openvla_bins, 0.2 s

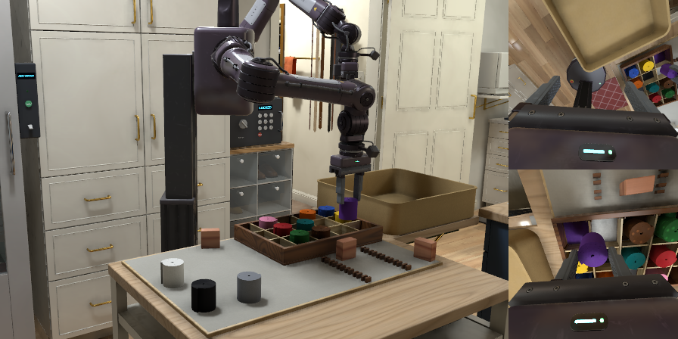R 259 78 1525, -2 98 21, -83 11 -55, 50. L 299 -226 1810, -1 98 21, 2 21 -98, 110. Base. Camera 523, 1 -98 -21

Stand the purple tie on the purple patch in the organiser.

148 132 137 128 128 128 99 128 128 128 128 128 128 255 128 128 128
